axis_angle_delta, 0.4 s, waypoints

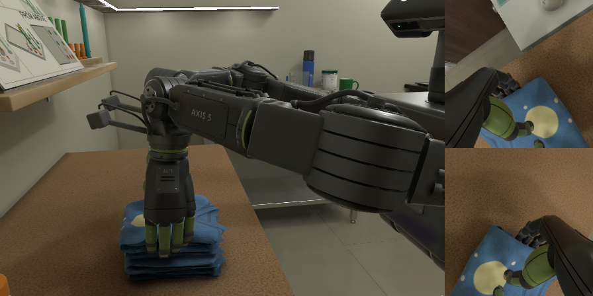R 557 -56 893, 9 52 -85, 1 -85 -52, 54, tips 15 13 125, 21 80 126, 4 84 126, -12 81 122, -28 83 109. L 556 39 890, 12 -52 -84, 1 -85 53, 52, tips 15 -14 124, 21 -79 125, 4 -82 125, -13 -80 121, -28 -82 109. Base. Camera 506 573 1187, -12 -95 -29, -99 13 -2

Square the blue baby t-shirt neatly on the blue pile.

right position: 0.0 -0.3 -0.1; rotation: -0.20 -0.96 0.21 0.4; gripper: 5.0; thumb: 0.0 -0.1 0.0; middle: 0.0 -0.8 0.0; ring: 0.0 0.0 0.0; little: 0.0 0.0 0.0
left position: -0.1 0.4 0.0; gripper: 4.8; thumb: 0.0 0.0 0.0; index: 0.0 -0.1 0.0; middle: -0.1 0.8 -0.1; ring: 0.0 -0.1 0.0; little: 0.0 0.0 0.0
base: 0.0 0.0 0.0
